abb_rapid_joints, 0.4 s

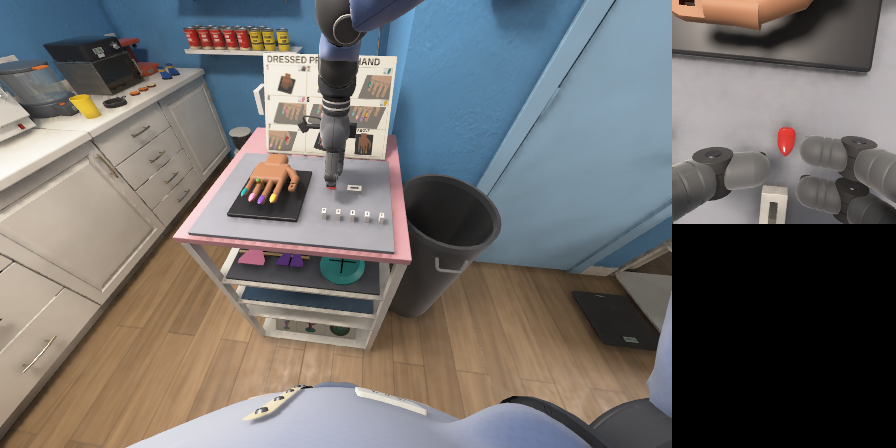R joints 136 15 -125 115 -50 30 -169, 647 26 54, 0 5 -100, 100 -5 0, 18, tips 0 -21 159, 15 20 160, -15 20 160. Torso joints 476. Camera 134 -1 430, 67 2 -74, 3 -100 0
MoveAbsJ [135.5,15.4,-124.6,115.3,-49.9,30.4,-168.7], vmax, fine, tool0;
g_MoveTo 18.2;
Set_thumb [0.0,-21.2,158.8];
Set_index [15.2,19.7,160.0];
Set_middle [-15.2,19.5,159.6];
Set_torso [476.0];

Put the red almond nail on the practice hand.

MoveAbsJ [135.7,14.2,-125.0,115.0,-50.8,30.9,-169.3], vmax, fine, tool0;
Set_thumb [0.0,-21.1,158.9];
Set_index [15.2,19.9,160.0];
Set_middle [-15.2,19.7,159.6];
